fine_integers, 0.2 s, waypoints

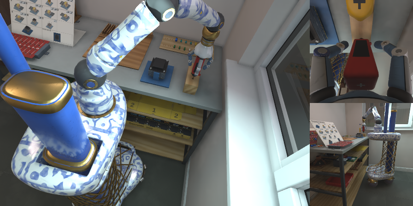R 399 -402 1013, 0 1 -100, -52 -85 -1, 71, tips 0 -43 147, 38 22 146, -37 22 147. Base. Camera -388 -290 1628, 63 6 -78, 22 -97 10
39924,-40176,101253,-30145,8436,91,7074,0,-4345,14671,3759,2169,14633,-3743,2171,14655,0,0,0

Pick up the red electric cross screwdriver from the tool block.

39931,-40187,100228,-30166,8437,53,7074,0,-4375,14701,3763,2132,14639,-3770,2186,14611,2,-1,0
